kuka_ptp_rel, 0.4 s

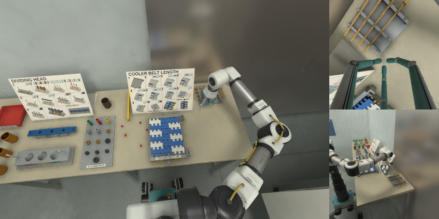R joints 80 56 -74 81 -99 90 10, 609 -334 68, 10 1 -100, -97 -24 -10, 17, tips 0 -15 200, 13 7 199, -13 7 200. Torso joints 364. Base. Head -6 60. Camera 69 -16 993, 49 -5 -87, -10 -99 0

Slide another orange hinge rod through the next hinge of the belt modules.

PTP_REL {A1 0.49, A2 -2.17, A3 1.50, A4 -15.02, A5 -0.62, A6 -2.95, A7 -5.56}
